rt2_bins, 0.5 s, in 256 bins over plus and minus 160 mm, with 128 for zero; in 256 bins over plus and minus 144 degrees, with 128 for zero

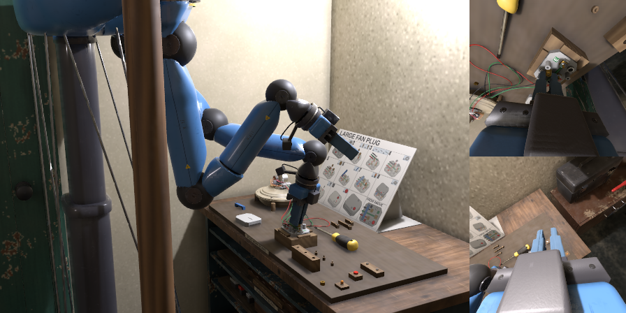R 463 -406 348, 69 -33 -64, -43 -90 0, 14. L 470 -141 85, -10 25 -96, -92 -38 0, 11. Base. Camera -319 -1448 638, 40 89 -23, 91 -41 -2

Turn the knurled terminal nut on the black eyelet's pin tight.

0 128 128 128 128 128 128 216 129 128 128 128 128 117 199 128 128 128
